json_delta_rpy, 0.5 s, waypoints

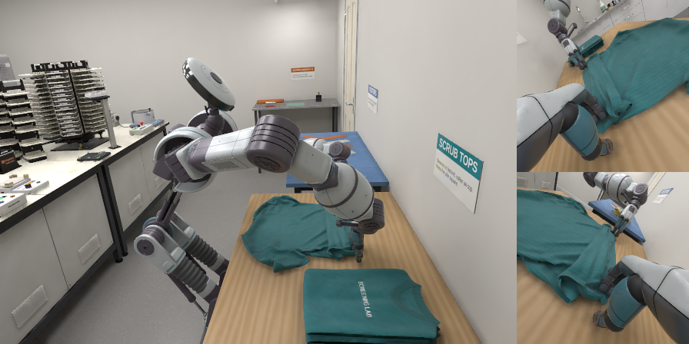R 689 -218 21, -1 1 -100, 7 100 1, 43, tips 21 26 153, 30 90 154, 6 89 154. L 669 226 22, 0 0 -100, -4 100 0, 44, tips 21 -26 153, 30 -90 154, 6 -90 154. Base. Camera 490 -1328 763, -13 93 -35, 99 11 -7

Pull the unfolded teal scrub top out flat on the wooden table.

{"right": {"position": {"x": -0.3, "y": -0.1, "z": -3.5}, "rotation": {"roll": -0.3, "pitch": 0.1, "yaw": 0.0}, "grip": 0.28, "thumb": {"thumb_x": 1.0, "thumb_y": 4.9, "thumb_z": 0.0}, "index": {"index_x": -0.8, "index_y": -6.0, "index_z": 0.7}, "middle": {"middle_x": -0.6, "middle_y": -4.7, "middle_z": 0.5}}, "left": {"position": {"x": 0.8, "y": -1.5, "z": -0.9}, "rotation": {"roll": 0.1, "pitch": 0.0, "yaw": 0.0}, "grip": 0.29, "thumb": {"thumb_x": 0.0, "thumb_y": -5.0, "thumb_z": 0.0}, "index": {"index_x": 0.0, "index_y": 5.0, "index_z": 0.0}, "middle": {"middle_x": 0.0, "middle_y": 4.0, "middle_z": 0.0}}}
